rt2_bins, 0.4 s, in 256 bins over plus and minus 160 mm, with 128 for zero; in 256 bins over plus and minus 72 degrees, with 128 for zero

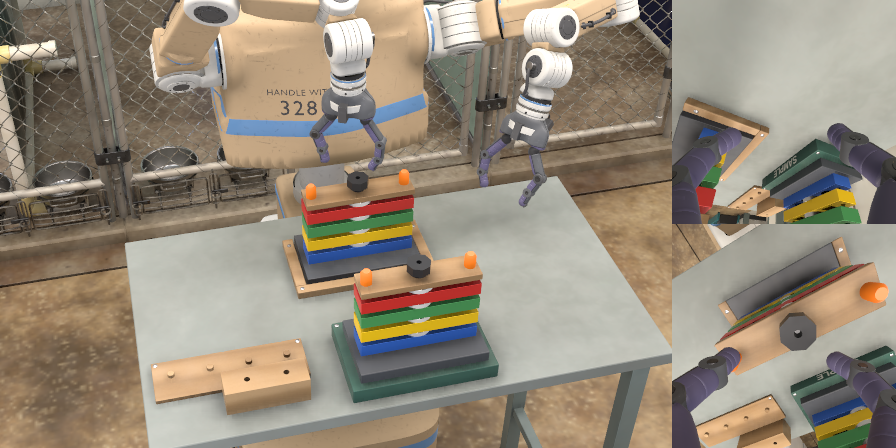R 318 -14 1094, 0 0 -100, 49 87 1, 70, tips 0 -44 146, 0 43 146. L 346 275 995, 24 -33 -91, 82 58 0, 70, tips 0 44 146, 0 -43 147. Base. Camera 1748 -357 2168, -75 17 -64, 22 97 -1

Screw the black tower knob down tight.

0 128 58 137 128 128 128 114 128 128 128 128 128 128 128 127 128 128 128 128 115 128 128 128 128 128 128 128 128 128
